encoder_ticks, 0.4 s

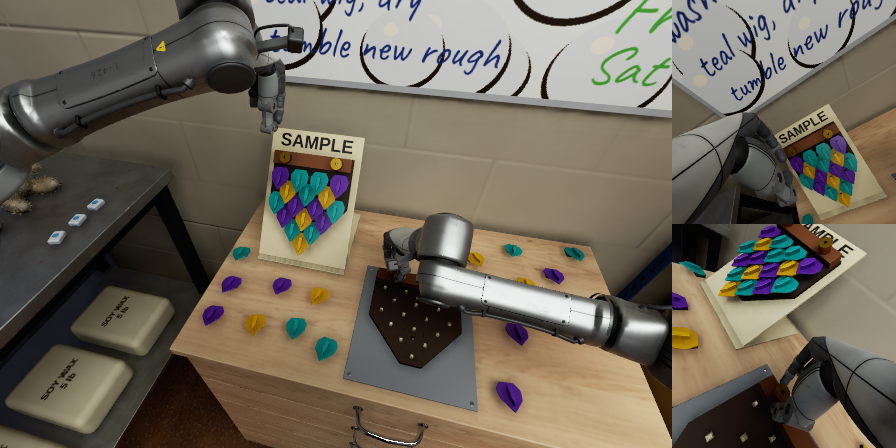R joints 46 42 -67 114 27 -69 62, 611 -77 43, -1 2 -100, 93 36 0, 16, tips 15 28 134, 16 72 135, 7 49 67, -11 46 60. L joints 74 55 -48 119 61 -97 71, 654 162 362, 0 0 -100, -100 0 0, 5, tips 17 -35 122, 19 -66 124, 7 -47 80, -11 -44 71. Torso joints 730. Base. Camera 138 7 633, 72 7 -69, 9 -100 0
2575,2524,1290,3345,2350,1267,2756,16,15,28,134,16,72,135,7,49,67,-11,46,60,2887,2672,1500,3400,2740,943,2859,5,17,-35,122,19,-66,124,7,-47,80,-11,-44,71,730,0,0,2048

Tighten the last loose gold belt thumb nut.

2742,2619,1170,3269,2850,1595,2108,17,15,27,134,16,73,135,7,48,74,-11,43,67,2888,2672,1500,3400,2741,942,2859,5,17,-35,122,19,-66,124,7,-47,81,-11,-44,71,730,0,0,2048
